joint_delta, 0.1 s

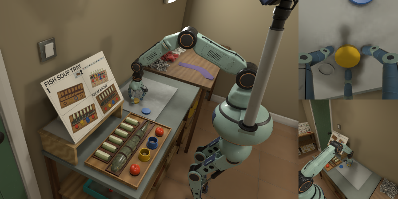R joints -6 57 74 -1 43 -33, 592 61 31, 0 0 -100, 78 63 0, 68, tips 0 -42 147, 36 21 147, -37 21 147. Torso joints 291. Base. Camera 93 1206 885, 27 -78 -56, -91 -40 11

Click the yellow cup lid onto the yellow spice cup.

R500505498500496500499t500500500i500500500m500500500
